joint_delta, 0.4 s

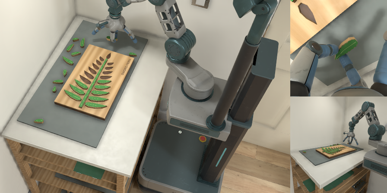R joints 36 -18 25 108 0 46 66, 557 -215 79, 1 -1 -100, 11 -99 1, 10, tips 0 -13 158, 114 0 146, 0 15 158, -113 0 146. Torso joints 595. Base. Camera 91 1109 1491, 11 -58 -81, -95 -29 8

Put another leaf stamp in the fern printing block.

R425437405646512447542490t500504498i499500500m500495497r500500500 B500500500
